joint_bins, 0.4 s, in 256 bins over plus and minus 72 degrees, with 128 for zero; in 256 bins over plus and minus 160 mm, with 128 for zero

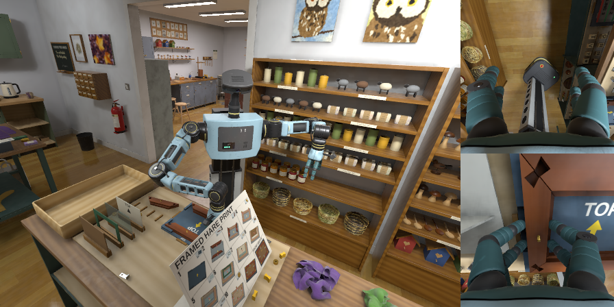R joints 49 40 -65 104 -119 96 11, 436 -160 42, -3 -2 -100, -71 -71 4, 33, tips 19 -25 130, 19 25 131, -19 24 131, -19 -25 131. L joints 96 99 -82 132 -81 101 -14, 318 370 239, 0 0 -100, 67 -74 0, 112, tips 19 66 131, 19 -66 131, -19 -66 131, -19 66 131. Torso joints 748. Base. Camera 1172 -297 787, -88 22 -42, 23 97 4

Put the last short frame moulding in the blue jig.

129 128 129 130 129 130 129 87 128 128 128 128 129 128 128 128 128 128 128 128 128 128 128 128 128 128 128 255 128 128 128 128 128 128 128 128 128 128 128 128 128 128 128 128
